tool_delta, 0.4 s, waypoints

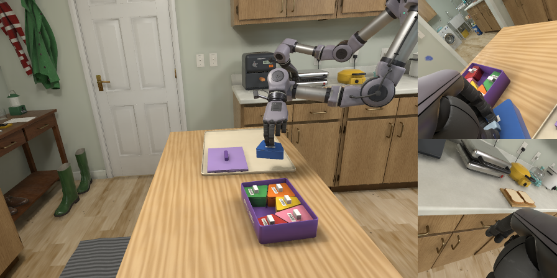R 470 296 1674, -4 100 4, 73 0 68, 96, tips 15 -12 123, 26 105 124, 5 106 125, -16 106 122, -40 102 103. L 190 346 850, -1 100 -6, 33 6 94, 6, tips 15 -34 124, 21 -56 126, 5 -56 125, -12 -41 57, -27 -39 53. Base. Camera 475, -2 36 93, 100 6 0

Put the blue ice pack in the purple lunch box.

R500500500500500500500 L496406502500504548494t503476490i499515494m500512494r500498499l500499498 B500500500
